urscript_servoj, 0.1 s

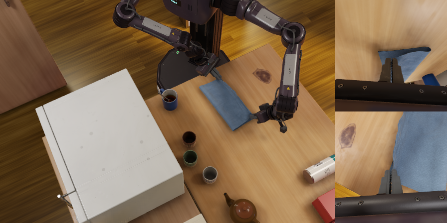R joints 89 -10 -113 101 -27 -11 -67, 243 275 760, -10 63 -77, 98 -8 -20, 2. L joints 101 86 -122 69 -80 42 -47, 349 522 760, 3 -57 -82, 89 -36 28, 2. Torso joints 603. Camera 1174 689 2353, -36 -29 -89, -54 84 -6
servoj([1.5512, -0.1736, -1.9785, 1.7548, -0.4745, -0.1892, -1.1750]) # right
rq_move(251) # right
servoj([1.7646, 1.5054, -2.1361, 1.1986, -1.3997, 0.7269, -0.8230]) # left
rq_move(250) # left
set_torso([0.603])

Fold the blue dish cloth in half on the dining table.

servoj([1.5321, -0.2006, -1.9964, 1.7365, -0.4683, -0.2026, -1.1843]) # right
rq_move(248) # right
servoj([1.7392, 1.5072, -2.1475, 1.1855, -1.3751, 0.7398, -0.8369]) # left
rq_move(247) # left
